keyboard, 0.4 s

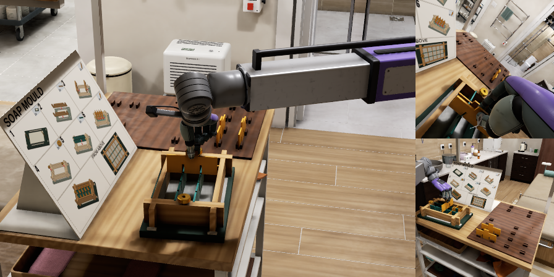R -29 728 1368, 0 100 5, 9 -5 100, 0, tips 16 42 121, 21 57 121, 4 57 122, -8 31 78, -18 32 70. Base. Camera 851, 0 45 89, 100 -1 0

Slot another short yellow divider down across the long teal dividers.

> f3 w1
